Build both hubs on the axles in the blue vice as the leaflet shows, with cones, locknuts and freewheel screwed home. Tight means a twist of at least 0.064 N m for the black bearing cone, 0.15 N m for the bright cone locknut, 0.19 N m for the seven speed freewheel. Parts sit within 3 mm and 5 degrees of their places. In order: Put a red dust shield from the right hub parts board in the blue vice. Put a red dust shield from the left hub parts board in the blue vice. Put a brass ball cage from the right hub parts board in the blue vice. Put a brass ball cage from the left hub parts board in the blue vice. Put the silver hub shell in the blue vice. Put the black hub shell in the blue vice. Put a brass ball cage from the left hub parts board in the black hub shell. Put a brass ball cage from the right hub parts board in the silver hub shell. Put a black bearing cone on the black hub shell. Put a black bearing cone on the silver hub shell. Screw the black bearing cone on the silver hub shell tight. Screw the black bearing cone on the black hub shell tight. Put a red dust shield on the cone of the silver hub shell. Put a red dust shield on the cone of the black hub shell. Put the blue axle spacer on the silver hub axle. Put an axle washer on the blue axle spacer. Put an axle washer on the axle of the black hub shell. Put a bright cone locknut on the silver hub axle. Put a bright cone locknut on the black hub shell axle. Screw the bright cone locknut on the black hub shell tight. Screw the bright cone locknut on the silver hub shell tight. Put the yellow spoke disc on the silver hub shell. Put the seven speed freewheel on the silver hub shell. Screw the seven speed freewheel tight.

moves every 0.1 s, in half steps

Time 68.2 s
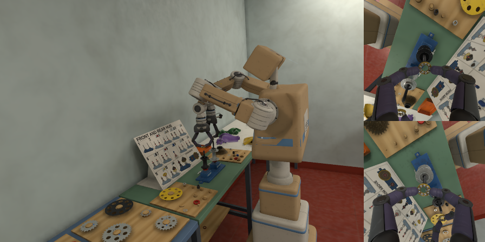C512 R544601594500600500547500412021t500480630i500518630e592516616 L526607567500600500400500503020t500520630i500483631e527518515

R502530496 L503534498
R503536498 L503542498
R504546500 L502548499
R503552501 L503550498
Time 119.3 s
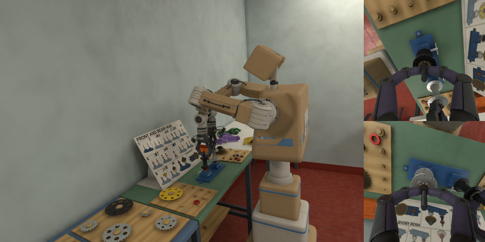C512 R543619594501600499462500408010t500486630i500513630e588527617 L526621567500600500433500574010t500514629i500487630e525527518

R502498499501528502500 L501498497500528500500
R502498499500534500500 L501498497501536502500
R502498499500534500500 L499498498501534502500
R502498499500522500500 L499498498500522500500
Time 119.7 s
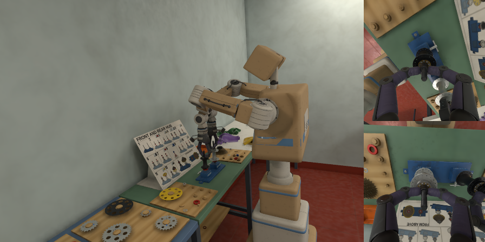C512 R543619594500600499446500416010t500486630i500513630e588528618 L527621567500600500448500585011t500514630i500486630e526526518

hold
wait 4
R501500497
hold
hold
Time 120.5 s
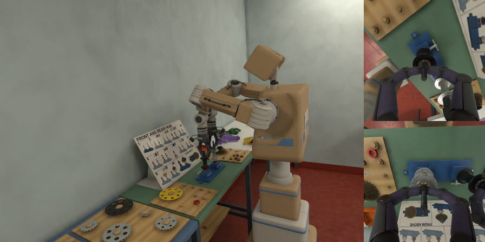C512 R543619594500600500441500420011t500486630i500513630e588529618 L527621567501600500453501588011t500514630i500486631e526526518

R501500497500516500500
R501500497500530500500
R501500497500536500500
R502500496500534500500
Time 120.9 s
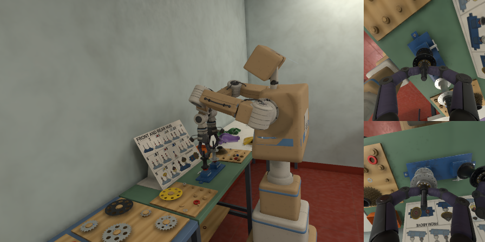C512 R543619594500600500429500430011t500485630i500513630e587530618 L527621567501600499453501588011t500514629i500486631e526526518

R502500496500522500500
hold
hold
R502498499500500500500 L501498497
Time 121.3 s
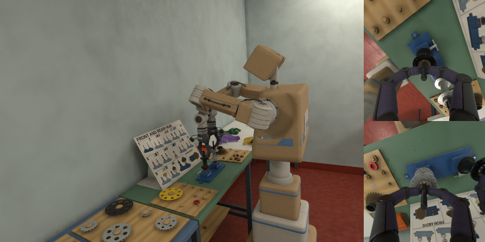C512 R543619594500600500423500437011t500485630i500513630e587530618 L527621567501600499453501588011t500514629i500486631e526526518

hold
hold
hold
L502498499
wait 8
Rt500506497i500491496 Lt500495497i500509496
Rt500501500i500499500 Lt500499500i500501500
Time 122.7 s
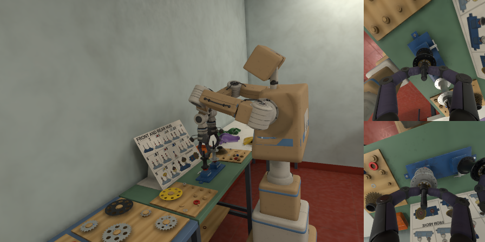C512 R543619594500600500423500437011t500485630i500513630e587530618 L527621567500600500453501588011t500514630i500486631e526526518

Rt500498500i500502500 Lt500502500i500498500
Rt500496500i500504500 Lt500504500i500496500
Rt500494500i500506500 Lt500507501i500494500
Rt500495500 Lt500505500i500495500
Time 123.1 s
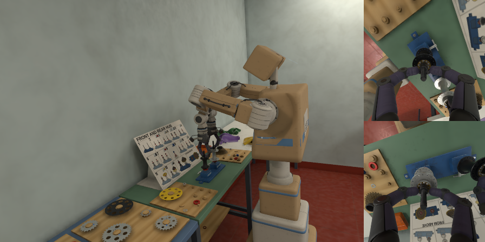C512 R543620594500600500423500437021t500480630i500518630e587530618 L527621567500600500453501588021t500519630i500482631e526526518

Rt500498500 Li500497500
hold
R503492498 L501492497
R505480497500502500500 L499480498
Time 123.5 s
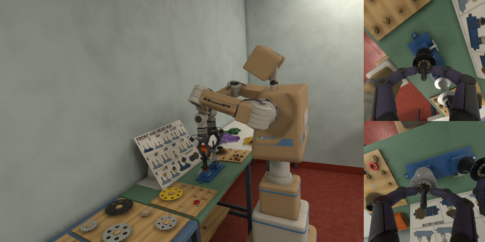C512 R543619594500600500423500437024t500479630i500520631e588530618 L526621567500600500453501588024t500521630i500480631e526526518

R504460495e506466491 L499462498
R503436498e510450486 L501438497
R511424510e519446500 L492432479
R527430535e534446524 L472446449
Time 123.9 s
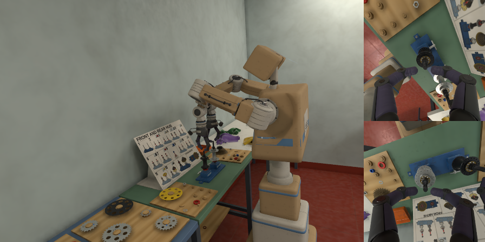C512 R544606595500600500422500437024t500479630i500520631e590521618 L525609564500600500453500588024t500521630i500480631e526519514

R538452552500496500500t500493500i500508500e542454540 L461474423500498500500t500508501i500493500
R542484552499486498500 L463510408500492500500
R540506541499474498500 L470534400500486500500
R533520526502466499500 L478548401500482500500t500501500
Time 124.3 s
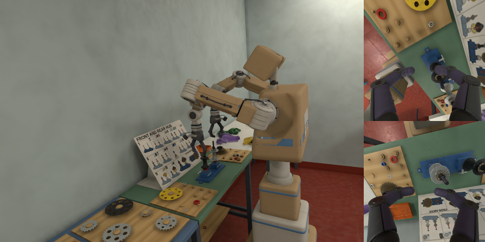C512 R551603605500600499428499430037t500473630i500527631e598515627 L518611549500600501449499586038t500528631i500474631e518518498

R530522517502462499500 L482554400499480498500
R528524511500460500500 L483556402497480499500
R526524512500460500500 L482554405498482501500e475532431
R527526513500460500500 L482554405500482500500
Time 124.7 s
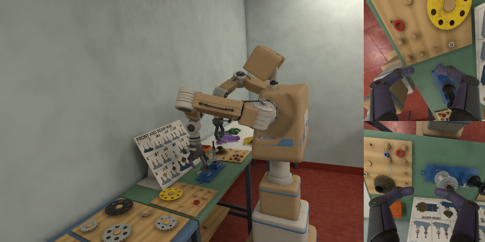C512 R557610608500600500454500411039t500472630i500528631e601516632 L513624526500600500436500577038t500528630i500473631e510524482

R527526513500460500500 L484556404500482500500e480550416
R526526512500462500500 L482554405500482500500e487556416
R528524511500462500500 L485550408498482501500e494560416
R529524512500462500500 L487546419498484501500e500552422
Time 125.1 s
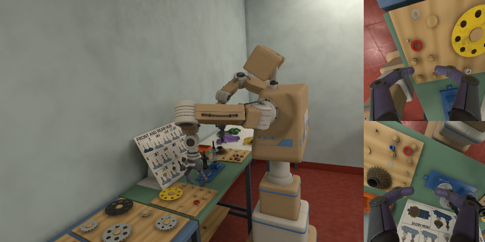C512 R562615611500600500481500402039t500472630i500528631e603518636 L510636506501600500426500568038t500528630i500473631e508535463

R527524513500460500500 L491540437498488501500e504550439
R528526515500460500500 L494532461500492500500e505540466
R527526513500460500500 L498524482
R528526515500460500500 L500512496501498502500
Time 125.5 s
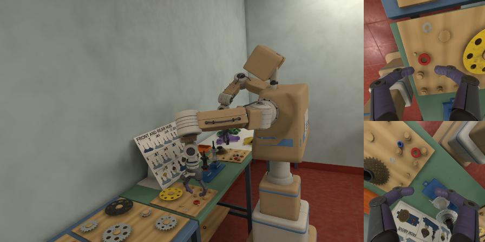C512 R567620613500600500506500400039t500472630i500528631e605520639 L508642499501600501423500564038t500528630i500473631e509543454

R527526513500462500500 L502504499
R529526512500462500500e508524521 L503500501
R529526512500460500500
R527526513501460502500
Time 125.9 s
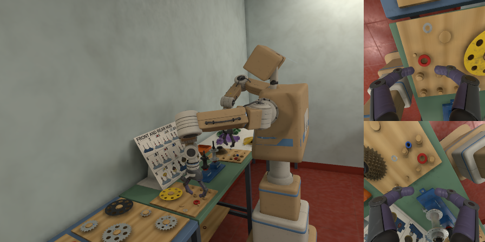C512 R573627616501600500537500407039t500472630i500528631e607524643 L508643499500600501423500564038t500528630i500473631e509544454

R527524513501460502500
R526524512498462501500e514530522
R526524512500462500500e516530525
R529526512500462500500e512528519
